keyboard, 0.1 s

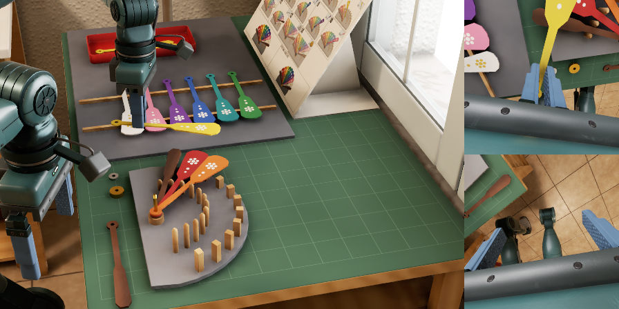R -228 611 685, 0 100 0, -15 0 -99, 110. L -165 705 1107, -2 100 -9, -11 -9 -99, 9. Base. Camera 808, 0 58 82, 100 0 0

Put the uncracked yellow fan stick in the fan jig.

L> d6 r1 s12 q4 x9
